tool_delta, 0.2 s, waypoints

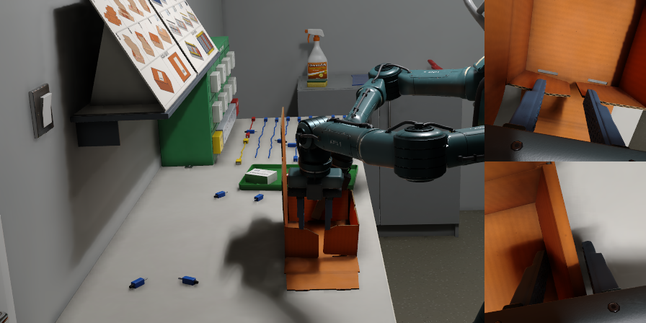R 147 638 1766, -37 92 12, 10 -8 99, 39. L 122 585 1537, -2 99 14, 99 4 -11, 44. Base. Camera 667, -2 28 96, 100 6 0

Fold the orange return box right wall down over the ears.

R501504502503499500482 L498500510498500500501 B500500500
